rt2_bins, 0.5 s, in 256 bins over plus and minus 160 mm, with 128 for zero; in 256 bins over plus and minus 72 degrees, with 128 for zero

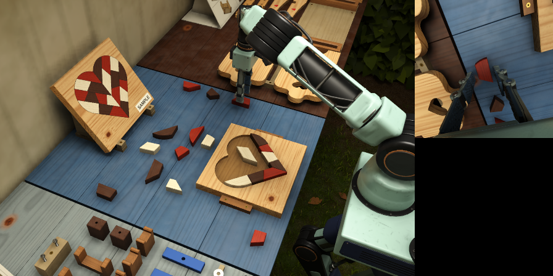R 501 -337 853, 0 0 -100, 2 100 0, 44. Base. Camera 174 709 1735, 28 -64 -71, -91 -41 1

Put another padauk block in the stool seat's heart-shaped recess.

0 128 128 115 128 128 128 174 128 128 128
